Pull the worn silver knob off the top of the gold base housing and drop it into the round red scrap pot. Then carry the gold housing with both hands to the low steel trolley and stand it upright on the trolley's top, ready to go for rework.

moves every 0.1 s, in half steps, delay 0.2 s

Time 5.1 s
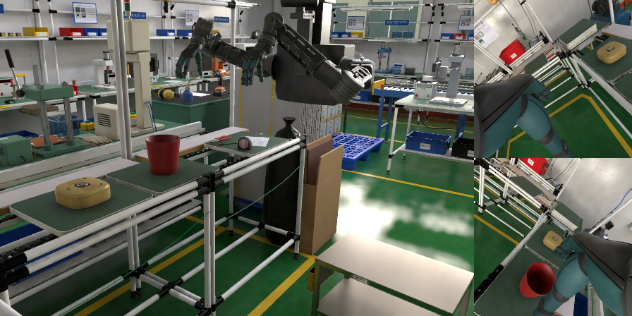C517 R448546699500600501444501417096t515488623i521606624m504606625r487607622e462520807 L512545629501600500557499582096t515512623i521394624m504394625r487393622e596548622

hold
B502500497
B509500488
B518500476
B527500464
B536500454
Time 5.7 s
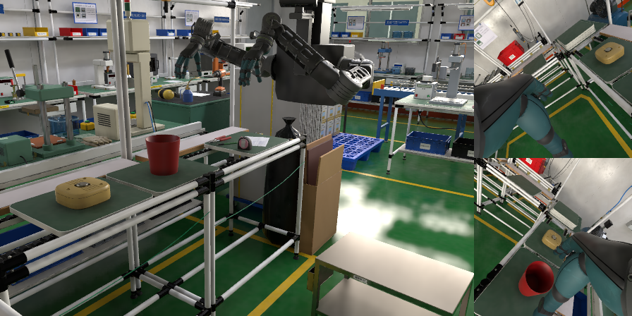C517 R446546700500600501442501419096t515488623i521606624m504606625r487607622e462520808 L508545629501600500559499580096t515512623i521394624m504394625r487393622e593548620

B543502445
B549505437
B554507431
B558510426
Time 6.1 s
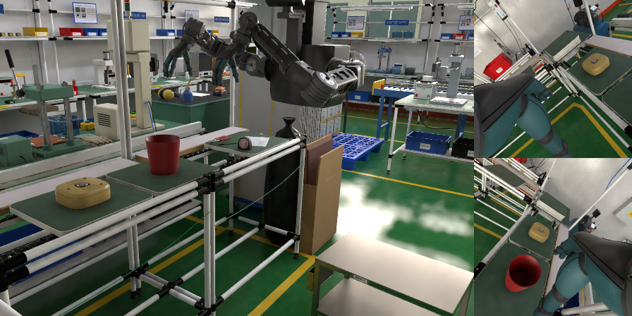C517 R433546708500600500430500428096t515488623i521606624m504606625r487607622e464521812 L483545628501600500571499571096t515512623i521394624m504394625r487393622e569548608

B560514423
B560518423
B557521424
B553523427
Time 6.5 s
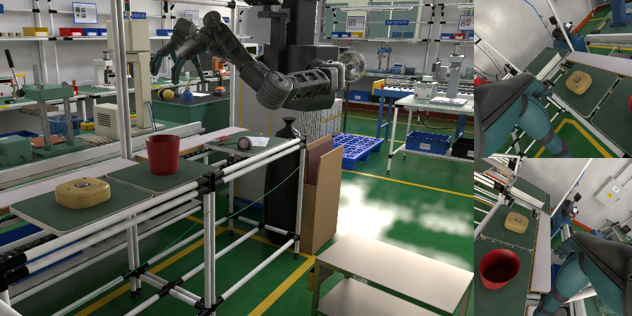C517 R417546719500600500416500446096t515488623i521606624m504606625r487607622e471521814 L448545630501600500585499553096t515512623i521394624m504394625r487393622e528548592

B547524432
B541524439
B534523447
B527520456
